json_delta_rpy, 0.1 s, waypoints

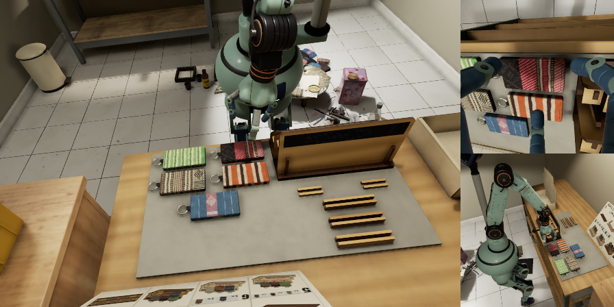R 313 -86 98, -2 -21 -98, 56 81 -18, 84, tips 0 -51 147, 43 24 147, -42 25 146. Base. Camera 845 -143 612, -65 -1 -76, 9 99 -8

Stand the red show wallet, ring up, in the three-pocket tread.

{"arm": {"position": {"x": 18.2, "y": -78.2, "z": -10.1}, "rotation": {"roll": -4.3, "pitch": 5.5, "yaw": 21.6}, "grip": 0.60, "thumb": {"thumb_x": 0.0, "thumb_y": -0.6, "thumb_z": -0.1}, "index": {"index_x": 1.4, "index_y": 0.7, "index_z": 0.0}, "middle": {"middle_x": -1.3, "middle_y": 0.9, "middle_z": 0.0}}, "base": {"forward": -0.4, "left": 0.4, "turn_left": 0.0}}
